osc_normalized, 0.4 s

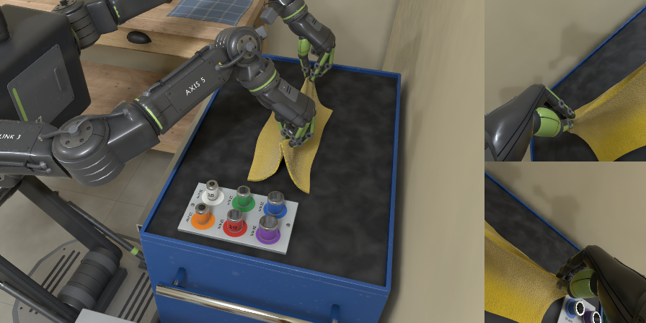R 619 63 1069, -1 0 -100, 99 10 -1, 0, tips 16 40 125, 24 53 126, 5 51 125, -10 43 56, -22 42 51. L 608 296 1069, -1 0 -100, -100 2 1, 0, tips 15 -38 126, 25 -49 125, 6 -50 126, -10 -43 56, -22 -42 51. Base. Camera 750 -621 1674, -23 68 -70, 95 32 0

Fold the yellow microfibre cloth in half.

[-0.066, 0.001, 0.274, 0.000, 0.000, 0.000, 1.00, 0.000, 0.000, 0.000, 0.000, 0.000, 0.000, 0.000, 0.000, 0.000, 0.000, 0.000, 0.000, 0.000, 0.000, 0.000, -0.066, -0.003, 0.271, -0.004, 0.000, 0.001, 1.00, 0.000, 0.000, 0.000, 0.000, 0.000, 0.000, 0.000, 0.000, 0.000, 0.000, 0.000, 0.000, 0.000, 0.000, 0.000, 0.000, 0.000, 0.000]
